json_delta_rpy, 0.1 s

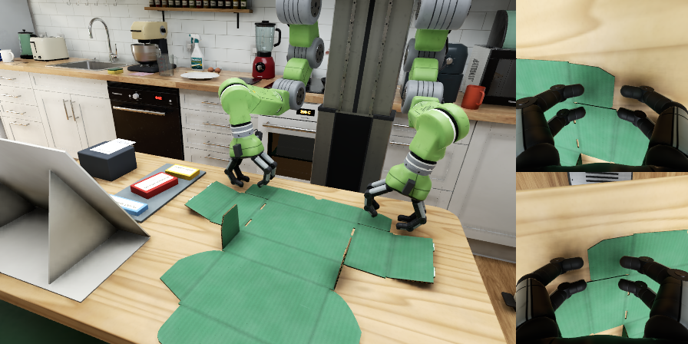R 415 -178 878, 1 24 -97, 2 97 24, 46, tips 18 -31 131, 18 31 130, -18 31 130, -18 -31 130. L 420 179 878, -1 -24 -97, 2 97 -24, 46, tips 18 31 130, 18 -31 130, -18 -31 130, -18 31 130. Base. Camera 1143 163 1309, -82 -37 -44, -43 90 3

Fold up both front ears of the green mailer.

{"right": {"position": {"x": -1.4, "y": 1.7, "z": -5.2}, "grip": 0.37}, "left": {"position": {"x": -1.2, "y": -1.5, "z": -4.1}}}
